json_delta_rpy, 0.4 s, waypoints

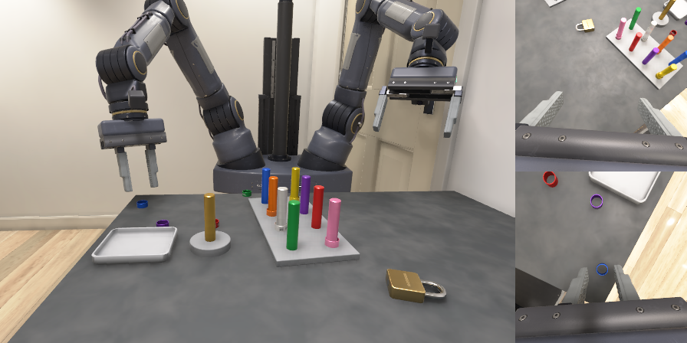R 525 -317 48, 19 15 -97, 59 -81 -1, 37. L 519 194 166, 47 -33 -82, -58 -82 0, 110. Camera 1083 -102 226, -97 2 -26, 1 100 2

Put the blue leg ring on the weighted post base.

{"right": {"position": {"x": 1.6, "y": -1.1, "z": -30.8}, "rotation": {"roll": 0.0, "pitch": -0.4, "yaw": 0.0}, "grip": 0.13}, "left": {"position": {"x": -0.1, "y": 0.0, "z": 0.1}}}
